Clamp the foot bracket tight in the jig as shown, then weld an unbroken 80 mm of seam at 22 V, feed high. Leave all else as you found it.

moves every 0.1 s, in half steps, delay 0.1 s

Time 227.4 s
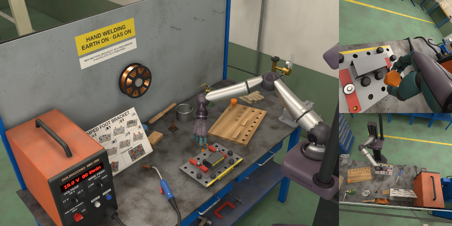C535 R530803600500600500487500401034t515522624i524571625m506571625r489542556l478542551e615727627

R479502447500458500500
R484508457500468500500
R486514463
R492516470500492500500
R497510482
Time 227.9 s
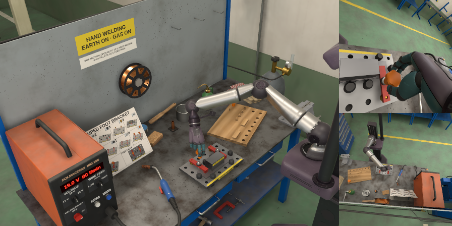C535 R525804589500600500514500401034t515522624i524571625m506571625r489542556l478542551e603732619

hold
hold
hold
Rm499483494r500501499
hold
R504498502
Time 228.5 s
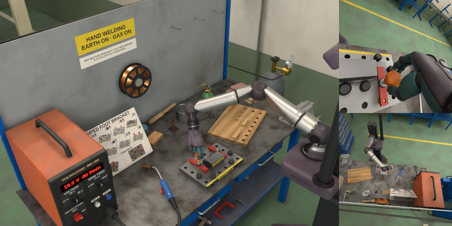C535 R524806586500600500515500401034t515522624i524571625m506571625r489542556l478542551e602733618

hold
hold
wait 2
R502500500
R502504500
R502508500
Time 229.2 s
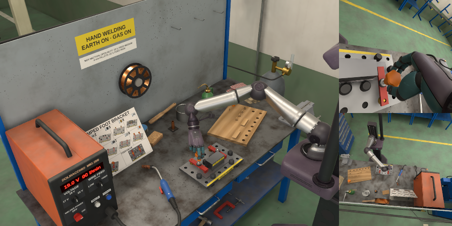C535 R524806587500600500515500401034t515522624i524571625m505571625r490543556l478542551e602733618

R502508500
hold
R502502500
R502504500
R504508500
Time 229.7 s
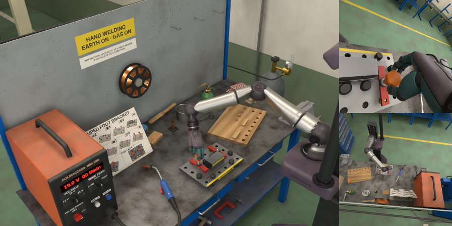C535 R524808587500600500515500401034t515522624i524571625m505571625r490543556l478542551e601734618

R504510500
R504510500
hold
R502502500
hold
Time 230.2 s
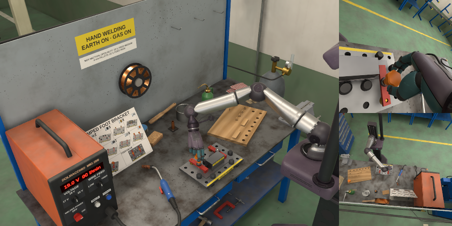C535 R524810587500600500515500401034t515522624i524571625m505571625r490543556l478542551e601735619

hold
R504500500500516502500e513500515
R504500500500536502500
R504500502500574502500
R502502500500606500500
R502500500500630500500
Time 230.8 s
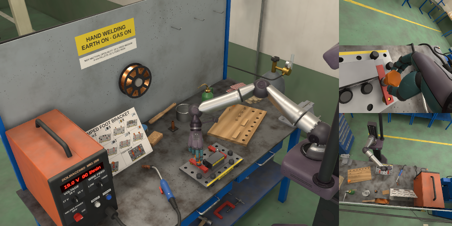C535 R524810587500600500488500401034t515522624i524571625m505571625r490543556l478542551e606732622

R502502500500638500500
R504502500500640502500
R504504500500636502500
R504502502500618502500
R504502502500598502500
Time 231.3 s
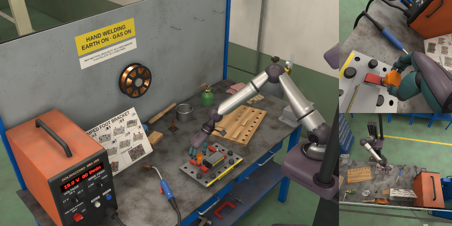C535 R524810586501600500410501457034t514522624i524570625m505571625r490543556l478542551e617708615

R504504502500584502500
R504504502500578500500
R504504502502574500500
R504502502502572500500e462488312
R504502502502570500500
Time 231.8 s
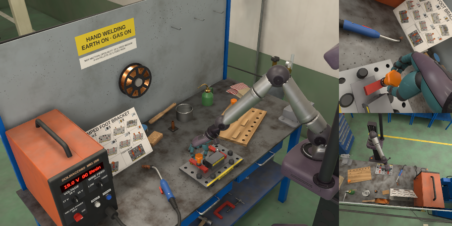C535 R524810586500600499402500517034t514522624i524571625m505571625r490543556l478542551e610692580

R504504502502574500500e470526317
R504504502502584498500
R504502504504592498500e474566315
R504502502504606498500
R504502502504620498500
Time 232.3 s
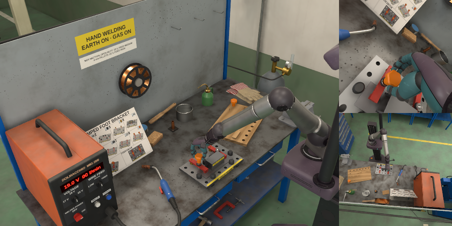C535 R524810587500600498429501570034t515522624i524571625m505571625r490543556l478542551e604697542

R504502502502632500500
R504502502502638500500
R504502502502640498500
R504502500502640496500t502536487m501485495
R504502500500632496500
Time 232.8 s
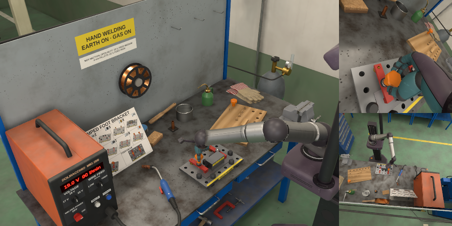C535 R524810587499600499519501598034t514521624i524570625m505570625r490543556l478542551e595720521

R504502500500618496500
R504502500500588498500
R506502500500552498500t507536487m499483494
R506500500
hold
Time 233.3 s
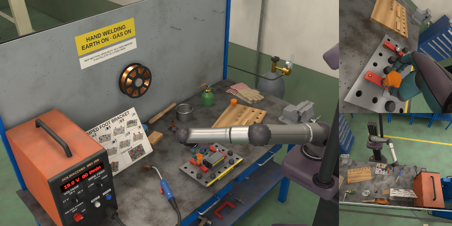C535 R524810587499600501577500563034t511522624i524569625m507571626r490543556l478542551e583734532

hold
Rt508536487
Rt506528492i498487497m499487496
Rt502510498i499495499m500495499
Rt499499500i500501500m500501500
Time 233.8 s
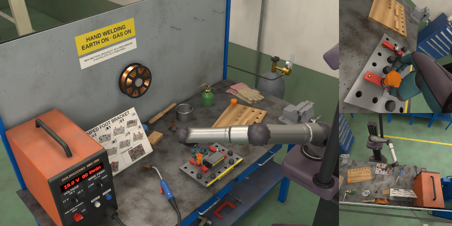C535 R524810587499600500578500562034t513521624i524570625m506571626r490543556l478542551e583734533

R504502500t499497500i500503500m500503500
Rt500496500i500505500m500505500
Rt502495500i500507500m500507500r500498504l501498503
Rt503497500i500504500m500504500r500499503l500499503
Rt502500500m500501499r500498506l501498505
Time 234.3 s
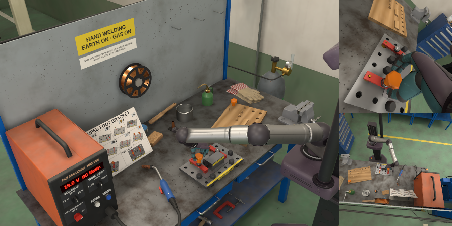C535 R524810587500600500578500562047t513515624i524576625m506578626r490542558l478541552e583735534

R504496500500498500500l500499503
R504494500500484500500
R504492502500464500500r500500502l500500502
R502492500500426500500r500500502
R502494500500394500500r500500502
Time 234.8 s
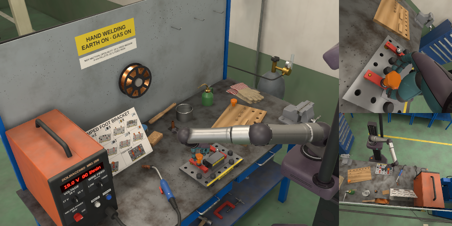C535 R524810587500600500569500572047t514516624i524577625m506577625r490540563l478540557e584733531

R504496498500372500500r500500502l501500502
R504496500500362500500r500500502
R504498500502360502500
R504498500502360502500
R506500498500366502500t501501500
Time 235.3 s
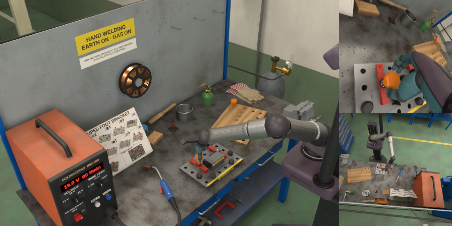C535 R524809587500600499481501598047t515516624i524577625m506577625r490540566l479540559e597716522

R506500498500372502500
R504498498500388502500
R502494498500406504500
R500492498500420504500
R500494498500428504500e527470667
